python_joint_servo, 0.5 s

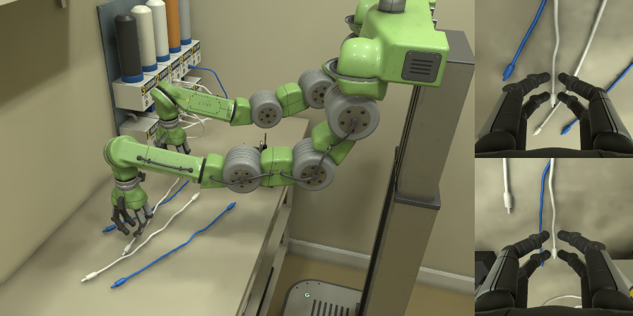R joints -25 51 5 52 120 142 147, 623 30 905, 0 -9 -100, 100 2 0, 11, tips 19 -14 146, 18 14 147, -18 13 146, -18 -13 147. L joints 13 25 45 33 134 129 122, 616 322 866, 0 0 -100, -100 -3 0, 11, tips 19 14 146, 18 -13 147, -18 -14 147, -18 14 147. Torso joints 679. Base. Camera 60 1121 1691, 25 -81 -54, -95 -31 1
right.servo_j([-0.431, 0.896, 0.088, 0.901, 2.093, 2.471, 2.567])
right.gripper.move(0.011)
right.move_thumb(0.019, -0.014, 0.146)
right.move_index(0.018, 0.014, 0.147)
right.move_middle(-0.018, 0.013, 0.146)
right.move_ring(-0.018, -0.013, 0.147)
left.servo_j([0.227, 0.434, 0.780, 0.578, 2.340, 2.244, 2.137])
left.gripper.move(0.011)
left.move_thumb(0.019, 0.014, 0.146)
left.move_index(0.018, -0.013, 0.147)
left.move_middle(-0.018, -0.014, 0.147)
left.move_ring(-0.018, 0.014, 0.147)
torso.move(0.679)
base.move(0.000, 0.000, 0.000)

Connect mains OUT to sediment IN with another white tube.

right.servo_j([-0.354, 0.804, 0.059, 0.999, 2.260, 2.363, 2.597])
right.gripper.move(0.012)
right.move_thumb(0.019, -0.013, 0.147)
right.move_middle(-0.018, 0.014, 0.146)
right.move_ring(-0.018, -0.014, 0.147)
left.move_thumb(0.018, 0.014, 0.147)
left.move_index(0.018, -0.014, 0.147)
